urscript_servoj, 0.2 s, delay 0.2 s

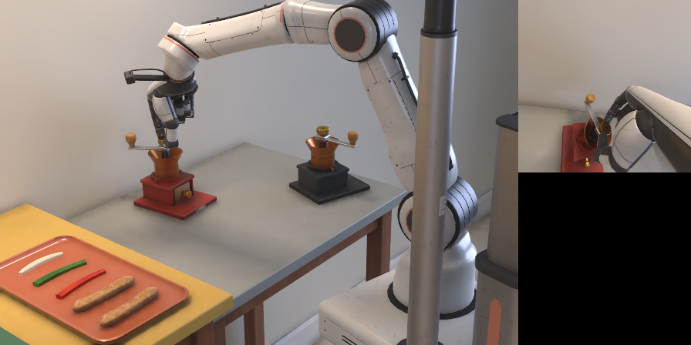R joints -21 20 87 -44 54 39, 718 184 144, -1 1 -100, 96 -29 -1, 11, tips 24 44 155, 25 89 157, 9 64 90, -14 60 80, -31 60 73. Torso joints 401. Camera -890 1081 866, 74 -53 -40, -59 -80 -3
servoj([-0.3633, 0.3478, 1.5198, -0.7694, 0.9498, 0.6821])
rq_move(234)
set_thumb([0.024, 0.044, 0.155])
set_index([0.025, 0.089, 0.157])
set_middle([0.009, 0.064, 0.090])
set_ring([-0.014, 0.060, 0.080])
set_little([-0.031, 0.060, 0.073])
set_torso([0.401])

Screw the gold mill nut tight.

servoj([-0.4650, 0.5530, 1.2188, -1.1273, 1.5808, 1.0973])
rq_move(255)
set_thumb([0.025, 0.052, 0.151])
set_index([0.026, 0.079, 0.153])
set_middle([0.009, 0.063, 0.090])
set_ring([-0.015, 0.060, 0.080])
set_little([-0.030, 0.059, 0.073])
